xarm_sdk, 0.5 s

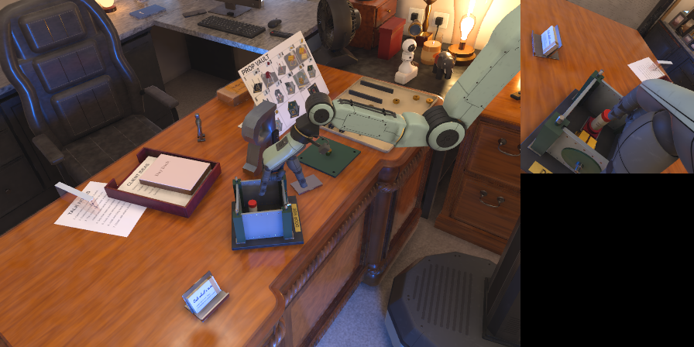R 636 279 150, -4 -2 -100, 87 50 -5, 72, tips 20 -5 150, 23 120 150, 8 53 98, -13 48 79. Base. Camera 272 1117 983, 35 -68 -65, -91 -40 -8
arm.set_servo_cartesian([635.9, 278.5, 149.7, -177.2, -0.3, 119.7])
arm.set_gripper_position(534)
arm.move_thumb(19.7, -4.8, 149.8)
arm.move_index(23.4, 120.4, 150.3)
arm.move_middle(7.6, 52.9, 97.8)
arm.move_ring(-13.4, 48.4, 79.3)
base.move(0.0, 0.0, 0.0)

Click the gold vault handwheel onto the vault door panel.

arm.set_servo_cartesian([635.4, 277.1, 153.1, -177.2, -0.3, 119.5])
arm.set_gripper_position(606)
arm.move_thumb(19.1, -12.4, 147.5)
arm.move_index(19.1, 125.1, 148.7)
arm.move_middle(8.0, 52.7, 90.4)
arm.move_ring(-13.0, 48.8, 79.6)
